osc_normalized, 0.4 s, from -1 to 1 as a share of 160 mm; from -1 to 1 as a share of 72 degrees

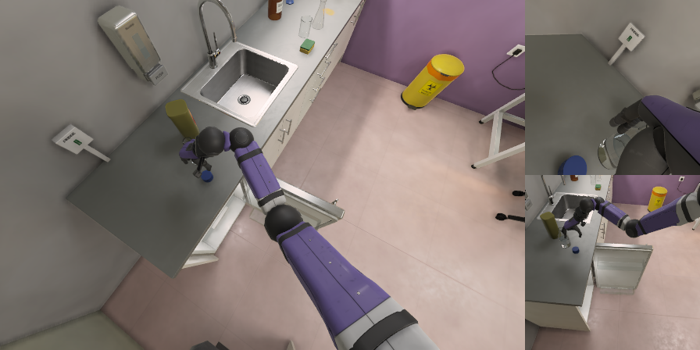R 598 -188 1071, 0 0 -100, 99 14 0, 79, tips 15 1 122, 24 95 122, 6 94 123, -9 32 78, -19 32 71. Base. Camera 229 -50 1704, 19 -33 -92, -86 -50 0

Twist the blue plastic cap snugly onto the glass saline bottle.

[0.031, -0.020, -0.400, 0.005, -0.005, 0.000, -0.29, 0.001, 0.073, 0.000, -0.007, -0.044, 0.007, 0.000, -0.037, 0.000, 0.000, -0.007, -0.007, 0.004, -0.001, -0.008, 0.000, 0.000, 0.000]
